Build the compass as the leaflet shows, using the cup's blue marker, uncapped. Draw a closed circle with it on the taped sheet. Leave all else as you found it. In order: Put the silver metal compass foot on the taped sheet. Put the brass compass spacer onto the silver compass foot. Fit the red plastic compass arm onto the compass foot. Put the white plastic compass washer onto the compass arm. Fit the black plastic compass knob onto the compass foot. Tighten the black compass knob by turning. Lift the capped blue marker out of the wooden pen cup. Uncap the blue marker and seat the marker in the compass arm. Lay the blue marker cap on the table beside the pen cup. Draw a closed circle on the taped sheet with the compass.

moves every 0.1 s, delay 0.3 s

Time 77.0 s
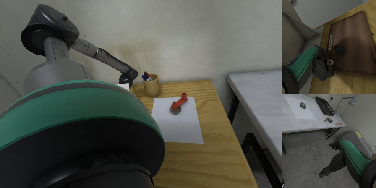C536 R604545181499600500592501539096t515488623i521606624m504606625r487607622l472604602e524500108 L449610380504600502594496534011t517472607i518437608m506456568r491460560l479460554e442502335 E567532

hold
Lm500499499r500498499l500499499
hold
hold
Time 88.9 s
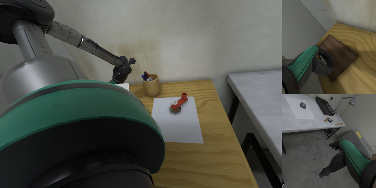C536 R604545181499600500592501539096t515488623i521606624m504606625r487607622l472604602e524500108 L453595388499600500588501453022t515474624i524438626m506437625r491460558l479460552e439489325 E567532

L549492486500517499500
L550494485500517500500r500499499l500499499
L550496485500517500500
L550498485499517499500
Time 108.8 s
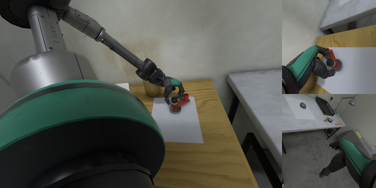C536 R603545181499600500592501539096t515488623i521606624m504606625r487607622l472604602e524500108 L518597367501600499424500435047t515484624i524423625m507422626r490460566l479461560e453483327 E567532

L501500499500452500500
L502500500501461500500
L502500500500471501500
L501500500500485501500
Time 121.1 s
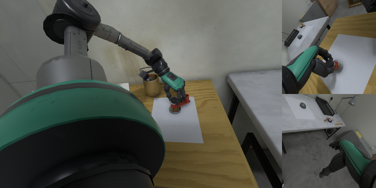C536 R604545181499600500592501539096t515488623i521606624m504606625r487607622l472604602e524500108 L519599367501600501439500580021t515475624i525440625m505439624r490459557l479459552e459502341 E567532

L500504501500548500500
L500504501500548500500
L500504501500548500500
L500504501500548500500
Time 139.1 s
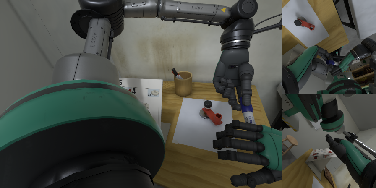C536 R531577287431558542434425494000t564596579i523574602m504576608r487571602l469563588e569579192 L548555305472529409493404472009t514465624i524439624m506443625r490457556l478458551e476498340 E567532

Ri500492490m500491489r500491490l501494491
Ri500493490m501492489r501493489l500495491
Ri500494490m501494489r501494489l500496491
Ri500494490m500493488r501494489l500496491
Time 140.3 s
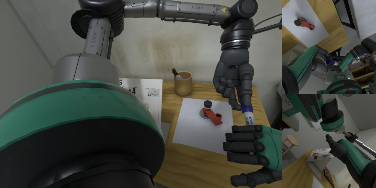C536 R531577287431559542434426494000t564596579i523550572m505550575r488548571l471546563e569579192 L548555305472529409493404472010t515465624i523439625m506443625r490457556l478458551e476498340 E567532

Rm500500497r500500498
Ri500500497m500500496r500500497l500500498
Ri500500497m500500496r500500497 Lt502490497i498507498
Ri500500497m500500496r500500497 Lt502489497i498508498m500503499
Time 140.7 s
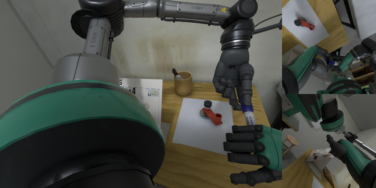C536 R531577287431558542434426494000t559598579i522550568m505549571r488547568l471545562e569579192 L548555305472529409493404472010t515466624i524439625m507443625r490457556l478458551e476498340 E567532

Ri500500497m500500496r500500497
Rt503499501i500500497m500500497 Lt502486495i499510497m500505498r499500500
Rt505497501i501500497m500501497r499500497 Lt503477491i498514495m499509496r499500501
Rt505497501i501500497m500501497 Lt504473488i498516493m499511494
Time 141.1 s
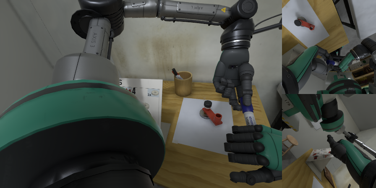C536 R531577287431558542434426494000t558599578i522550565m505549566r488547564l471545562e569579192 L548555305472529409493404472010t515466624i523438625m507442625r490457556l478458551e476498340 E567532

Rm500501497r500500497 L500499502t504472488i497518493m499513494
Ri500501497m500501497l500500499 L501498504
Rm500501497r500500497 L502497506t505471487i496519493m499514493r500500499
Ri500501497m500501496 L502497507t505470486i496520492
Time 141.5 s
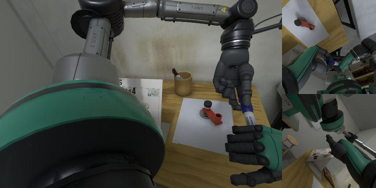C536 R531577287431558542434425494000t564596579i523549562m505549564r487546562l471545561e569579192 L548555306472529409493404472008t514464624i524439625m506443625r489457556l478458551e476498340 E567532

Rl500500499 L502497507
Ri500501497r500500497 L503497507
Ri500501497m500501496l500500499 L502497505
hold
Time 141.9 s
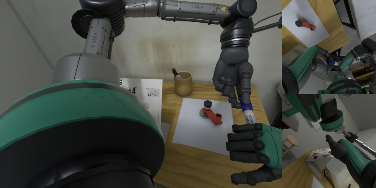C536 R531577287430559541434425494000t564595579i523549561m505549562r488546561l471545561e569578193 L548555308472529409493404472007t514463624i524439625m506444625r490457556l478458551e477498340 E567532

Ri500501497r500501497l500500499
Rm500501496
Rl500500499
Ri500501497r500501497
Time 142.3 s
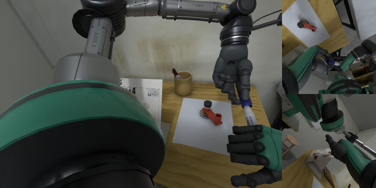C536 R531577287431558542434425494000t564595579i523548561m505548561r488545560l471544560e569579192 L549554309472529409493404472007t514463624i524439625m506444625r490457556l478458551e477498340 E567532

Rl500500499 L500499501t505473488i496519492m499512494
L502497507t505476490i496517493m500510495
Rr500501497l500500499 L504495514t504478491m500509495
L506493518t504479492i497516494m500507496
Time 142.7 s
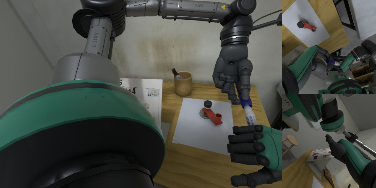C536 R531577287431558542434425494000t564595579i523548560m505548560r488545560l471544560e569579192 L549554309472529409493404472007t515463624i524439625m506444625r490457556l478458551e477498340 E567532

Rl500500499 L506493519t501480492i498516494m500506497
Ri500501497 L506493519t501481492
Rr500501497l500500499 L505494516t500481493m500505498
L503496509t500482493i497516494m500505498
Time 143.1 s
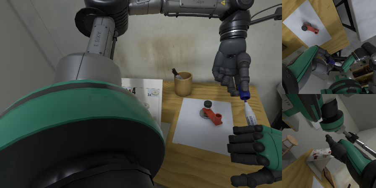C536 R531577287431558542434425494000t564595579i523548560m505548560r488545559l471543559e569579192 L551551316472529409493404472008t517464624i523438626m506445624r490457556l478458551e480498340 E567532

Rl500500499
hold
Rl500500499 Lt502483494
L500500500
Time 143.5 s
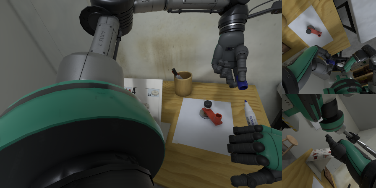C536 R531577287431558542434425494000t564595579i523547560m505548560r488544559l471543559e569579192 L553550321472529409493404472008t515464624i524438625m506444625r490457556l478458551e482498339 E567532

Rl500500499
Li497515494m500505497
hold
Rl500500499
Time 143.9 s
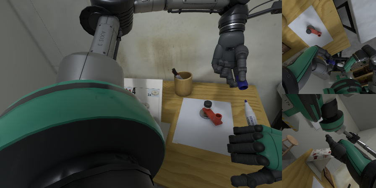C536 R531577287431558542434425494000t565595579i523547560m505548560r488544559l471543558e569579192 L553550321472529409493404472008t516465624i524439625m506444625r490457556l478458551e482498339 E567532

hold
hold
R508490505496502504500m500501497r500501497l500500499 L498487499499495502500
R516479511491505509500e506490507 L495473499497490505500t501483494i498514495m500504498
R521471515487506512500r500500498 L493463499496486508500t501484494
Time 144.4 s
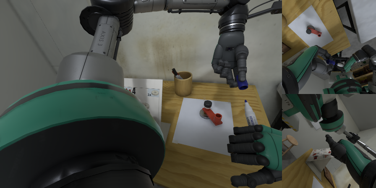C536 R531577287431558542434425494000t565595579i523547560m505548560r488544559l471542558e569579192 L553550321472529409493404472009t516465624i524439625m507444625r490457556l478458551e482498339 E567532

R525467518484507514500i500501498m500501498 L493457499495484510500i498513495
R527465520483508516500 L492453498495482511500i497513495
R526466521483509516500 L492453498495481512500t501484495
R521471522482509516500e506487509 L491461497494480512500
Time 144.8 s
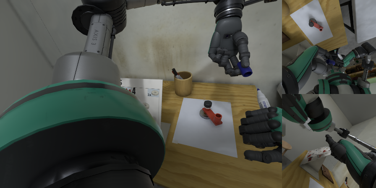C536 R540566293424554538447416514000t565595579i523547560m505547560r488543559l471542558e571574196 L551535320488522403509403477009t515465624i524439625m507444625r490457556l478458551e477495338 E567532

R517477523482509517500e505489507 L491470497493480512500e481494495
R513484523482510517500e502493505 L491479497493480512500
R511487523483510516500e500494504 L491485497494480512500
R508490523483509516500e500496504 L490492496494480512500t504484495i498512496
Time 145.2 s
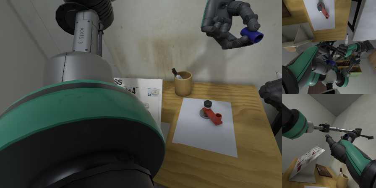C536 R549552303417543535473414542000t565595579i523547560m505547560r488543559l471542558e573568201 L548517319514514402531405491009t514465624i524440625m507444625r490457556l478458551e469491336 E567532

R505493524482509516500e501497504 L490497496494480513500
R502498525482509516500e500498503 L491504497494479513500
R500502525482510516500 L492510496494479512500
R497505525482510517500 L491515495494480512500
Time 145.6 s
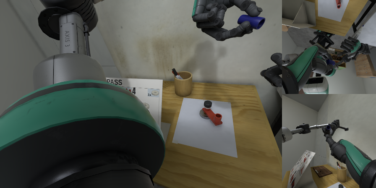C536 R553547313412532536500425566000t565595579i523547560m505547560r488543559l471542558e574565203 L545513318542511410548413512009t514465624i524439625m507444625r490457556l478458551e458492335 E567532

R495507525482509517500e496504504 L491520495494480512500
R491512525483509516500e496503505 L491529496495480512500
R487518526482509516500 L491538496495480513500
R483523527482509516500 L492544495495481512500e483492485
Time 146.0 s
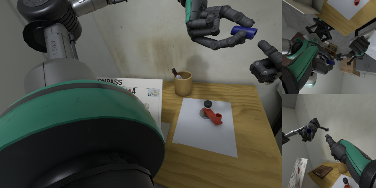C536 R553548324411519540526449582000t565595579i523547560m505547560r488543559l471542558e573565205 L543520316566513426555425536009t514465624i524439625m507444625r490457556l478458551e445496333 E567532

R480527526483509515500 L493547495495482511500e489491486
R480526524484508514500 L494543496496485509500e493492490
R482523520486507512500 L495536497497487508500
R486517515490506508500 L496527498497490507500
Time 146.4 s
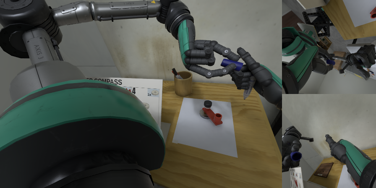C536 R546557336413509548545480587000t565595579i523547560m505547560r488543559l471542558e571565209 L540538315582520446553438557009t514465624i524439625m507444625r490457556l478458551e437494327 E567532

R491513510493504506500 L496519498498493505500t504484494m499504498
R496506506496502503500 L498510499
hold
hold
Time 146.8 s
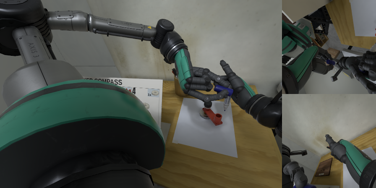C536 R541565343416504554554501584000t565595579i523547560m505547560r488543559l471542558e569562213 L539552315587526458549446568009t514465624i524439625m507444625r490457556l478458551e436492325 E567532

Lt503487496i498511496m500502499
Lt502490497i498510497m500501500
hold
hold
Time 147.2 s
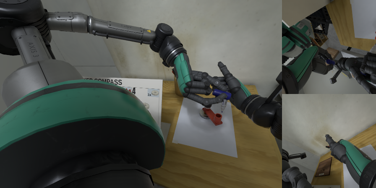C536 R541566344416505554554503584000t565595579i523547560m505547560r488543559l471542558e569562213 L539552315587527459549446568009t516465624i524439625m506444625r490457556l478458551e436492325 E567532

R498503501499500500500 Lm500502499
R497505502
R497506502499500499500
R497507502
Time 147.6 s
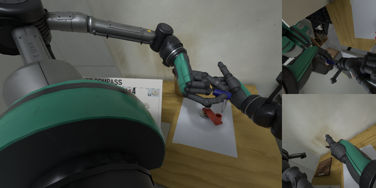C536 R540566344416505554554503584000t565595579i523547560m505547560r488543559l471542558e569561213 L539552315587527459549446568009t516465624i524439626m506443625r490457556l478458551e436492326 E567532

R497507503499500499500
R498508502
R499509501
R500511500
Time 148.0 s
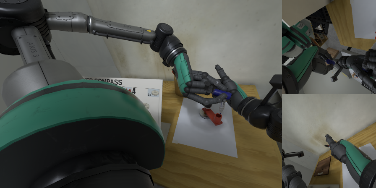C536 R539570345416507554554504584000t565595579i523547560m505547560r488543559l471542558e568562215 L539552315587527459549446568009t516465624i524439626m506444625r490457556l478458551e436492326 E567532

R500512500
R500513500
R500512500
R500511500
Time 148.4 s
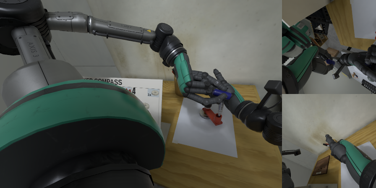C536 R539574345416507554554504584000t565595579i523547560m505547560r488543559l471542558e566566215 L539552315587527459549446568009t516465624i524439626m506444625r490457556l478458551e436492325 E567532

R500509500
R500506500
R500505500 Lt501490497
R500505500
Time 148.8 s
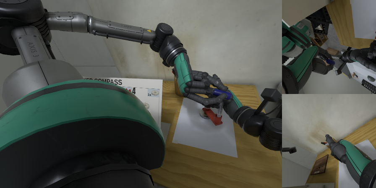C536 R539579345416507554554504584000t565595579i523547560m505547560r488543559l471542558e563569215 L539552315587527459549446568009t516465624i524439626m506444625r490457556l478458551e436492325 E567532

R500504500
R500504500
R500503499
hold
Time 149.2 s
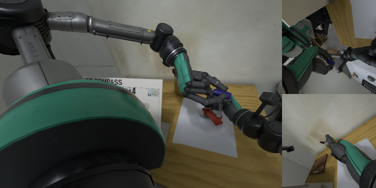C536 R539581345416507554554504584000t565595579i523547560m505547560r488543559l471542558e562570216 L539552315587527459549446568009t515465624i524439626m506444625r490457556l478458551e436492325 E567532

hold
hold
R500502500i500501500m500501500r500501500l500501500
R500505500
R500507500i500501499m500501499r500501499
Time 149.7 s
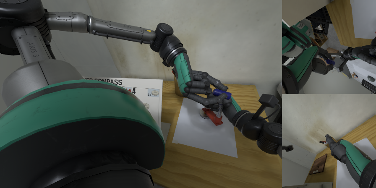C536 R539582345416507554554503584000t565595579i523547560m505547560r488543559l471542558e561571215 L539552315587527459549446568009t515465624i524439626m506444625r490457556l478458551e436492325 E567532

R500507501
R500506501i501501496m500501495r500501496l500500498
R500505500
R500503500m500501496
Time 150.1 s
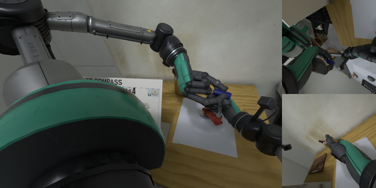C536 R539585346416507554554503584000t565595579i523547560m505548561r488544560l471543558e559573216 L539552315587527459549446568009t515465624i524439626m506444625r490457556l478458551e436492325 E567532

hold
Ri500501499m500501499r500501500l500501500
Ri500501498m500501497r499501498l500500499
Rm500501497 L500499501
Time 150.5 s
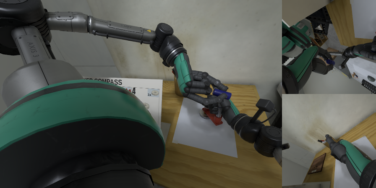C536 R539587346416507554554503584000t565595579i523547559m505547560r488543558l471542557e558573216 L539552315587527459549446568009t515465624i524439626m506444625r490457556l478458551e436492325 E567532

Ri499499508m500499509r500500509l500500505 L498498508504504502500
R500500500499500501500i499510532m500511536r500512534l499511525 L496497516509509503500
R500500500500500500500i500528542m500528546r500528543l498521531 L494496524513513504500t500490497
Rm500537539r499534535l497526526 L493495529515515504500t500489497i498510496e516494505
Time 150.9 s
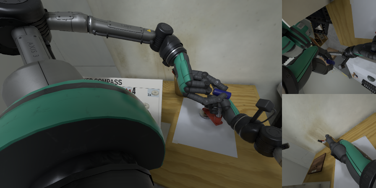C536 R539587346416507554554503584000t565595579i523547561m505547561r488543560l472542558e558573216 L538552316586528457551445566009t515465624i524439626m506444625r490457556l478458551e437492326 E567532

R500500500500500500500i501522515 L493496532517516505500e518493505
Rt499501500i501513505m500515505r499512505 L493498532518517505500t502487496i498511496m500503499e519494505
Rr499505501 L492502532517518505500t503485495m500504498e519495505
Rt500501500 L492506532517518505500t504484495i498511496
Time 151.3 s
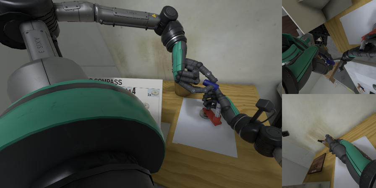C536 R539587346416507554554504584000t564595579i523573603m505579610r487574605l469566591e558573216 L535551328573544448566437540009t513466624i524440625m506443625r490457556l478458551e443490328 E567532

Rr500501500 L493510532518517505500
Rt501500500 L493513532518517505500
L492516532518518505500
Rt500499500 L492519531518518505500
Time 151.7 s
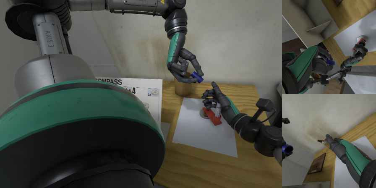C536 R539586346416507554554504584000t564596580i523580605m505584611r486579606l469568591e558573216 L531554342555562445577436504009t514465624i524439625m506444625r490457556l478458551e451488330 E567532

R504498499t500499500 L492522531519517505500e514494499
R509496499 L492525531519517505500e513494499
R511494499 L492527530518518505500e512497501
R510493499t500501500 L492530530518518505500
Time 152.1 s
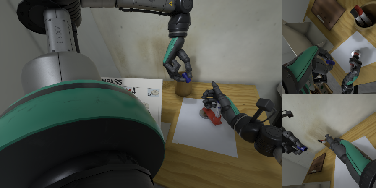C536 R539586346416507554554504584000t565595580i523580605m505584611r487578606l469568591e559573216 L527563356536580451578446468009t514465624i524439625m506444625r490457556l478458551e457487331 E567532

R508490499e509492499 L491534530518517505500
R506486499 L491537529518517504500
R503479500t499500500 L492540528518517504500
R500472500 L492542526517516504500
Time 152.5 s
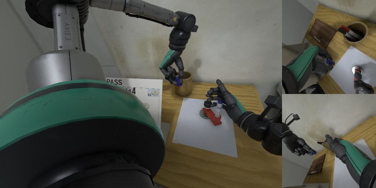C536 R544583345416507554554504584000t565596580i523580605m505584611r487578606l469568591e561570216 L523576370518593467568464437009t514465624i524439625m506444625r490457556l478458551e463487332 E567532

R499469500 L493541523515514504500
R500469500 L493537521514513503500
R499472499 L495532516511510502500
R499479499 L496526510507507501500t505484495i498512496m500503499
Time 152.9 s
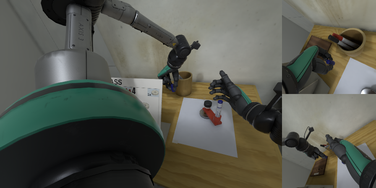C536 R545572345416507554555504584000t564596580i523580605m505584611r487578606l469568591e567564215 L519594382506599487552486416009t514465624i524439625m506444625r490457556l478458551e470490335 E567532

R500488500 L498521504e512509505
L499517501
L500512500501500500500t503487496i497511496m500502499
L499508499t502490497i498510497
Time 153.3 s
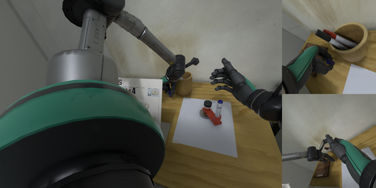C536 R545563345416507554555504584000t564596580i523580605m505584611r487578606l469568591e570558215 L518606388503600497543496410009t515465624i524439625m506444625r490457556l478458551e476494338 E567532

L499506499
R499499499 L500505499
L500504500m500501500
Lt501488496i498511496m500502500
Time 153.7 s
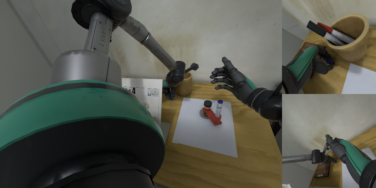C536 R544563345416507554554504584000t564596580i523580605m505584611r487578606l469568591e570558215 L517610388503600498543497410009t516465624i524439626m506444625r490457556l478458551e478496339 E567532

Lt502486496
Lt502484495i497512496m500503499
hold
hold
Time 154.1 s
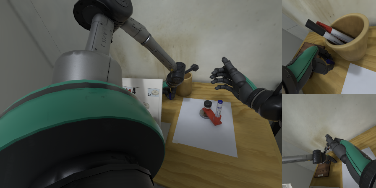C536 R544563345416507554554504584000t564596580i523580605m505584611r487578606l469568591e570558215 L518610389503600499543497410009t515465624i524439625m506444625r490457556l478458551e478497340 E567532

hold
hold
hold
hold
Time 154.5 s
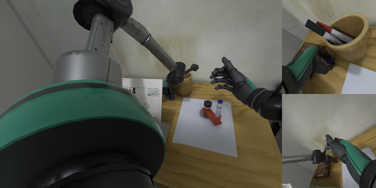C536 R544563345416507554554504584000t564596580i523580605m505584611r487578606l469568591e570558215 L518610389503600499543497410009t516465624i524439626m506444625r490457556l478458551e478497340 E567532

R505495489 Lt501492498i499506498m500501500
R510490477 Lt499500500i500501500m500501500
R515487467500501500500 Lt500501500i500499500m500499500
R517484461e523493460 Lt500501500i500498500m500498500
R518484456 Lt500502500i500498500m500497500
R519485454 L500499499t500502500i500497500m500496500
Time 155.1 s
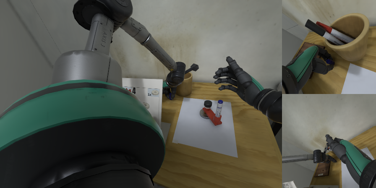C536 R547560339416507555555504583000t564596580i523580605m505584611r487578606l469568591e577555206 L518610388503600499543497410010t515466625i524438626m506444625r490457556l478458551e478497339 E567532

R520487452500500500500 L500493499t500508499i500492499m500489500r500501504l501502502
R520488452 L500486500t500511499i500490499m500486500l500501503
R520489452 L500481500t500509500i500494500r500502507l501502506
R520492451e501500452 L499480500l500501504
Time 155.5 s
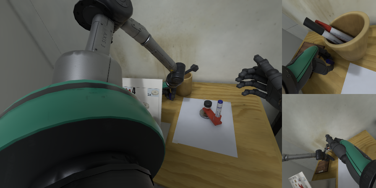C536 R555554319417507556556504583000t564596580i523580605m505584611r487578606l469568591e585552186 L517611388503600498543497410016t515469625i524435626m506441625r490457556l478458551e478496339 E567532

R520495451500500500500 L499482500r500500504
R520497452 L500484500r500500502l500500502e490494497
R518499456 L500490500r500500502e491499500
R516501461501500500500e487513466
